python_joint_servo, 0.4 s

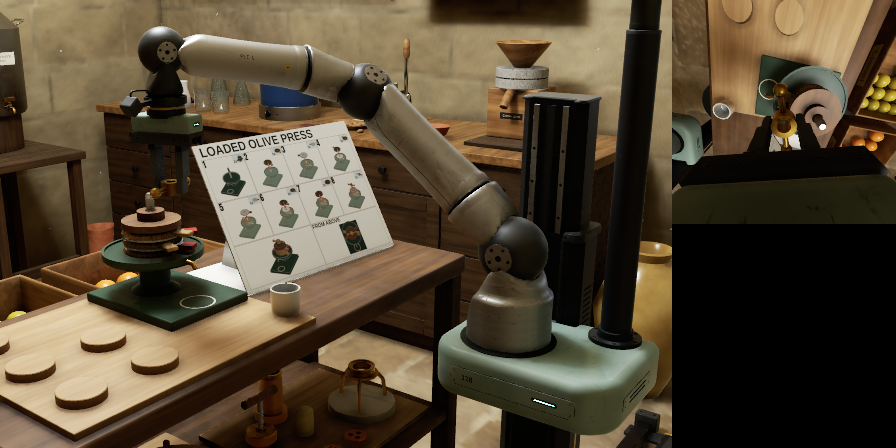R joints 90 47 77 63 134 -99 -45, 375 -472 231, 1 0 -100, 29 -96 0, 34. Torso joints 409. Base. Camera 1259 577 548, -76 -59 -28, -62 79 -1
arm.servo_j([1.571, 0.821, 1.344, 1.108, 2.342, -1.725, -0.780])
arm.gripper.move(0.034)
torso.move(0.409)
base.move(0.000, 0.000, 0.000)

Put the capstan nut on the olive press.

arm.servo_j([1.431, 0.913, 1.254, 0.791, 2.252, -1.827, -0.921])
arm.gripper.move(0.023)
